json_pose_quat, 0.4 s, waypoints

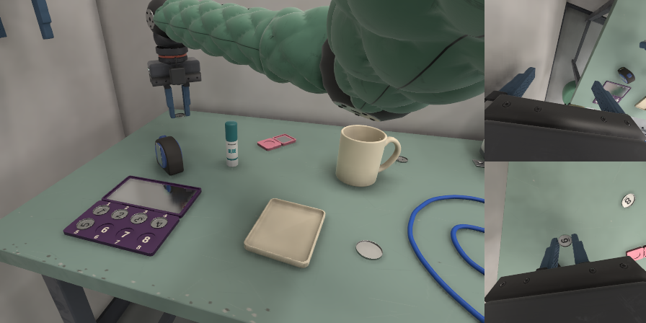R 903 126 871, 1 0 -100, 58 -81 1, 25. L 792 400 1059, 0 0 -100, 0 -100 0, 110. Camera 245 -208 1131, 84 23 -49, 25 -97 -1
{"right": {"position": [0.903, 0.126, 0.871], "rotation": [0.002, 0.952, 0.307, 0.004], "gripper": 0.025}, "left": {"position": [0.792, 0.400, 1.059], "rotation": [0.000, -1.000, 0.000, 0.001], "gripper": 0.110}}

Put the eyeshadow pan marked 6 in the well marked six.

{"right": {"position": [0.747, 0.113, 0.907], "rotation": [0.001, 0.952, 0.307, 0.000], "gripper": 0.022}, "left": {"rotation": [0.001, -1.000, 0.000, 0.000]}}
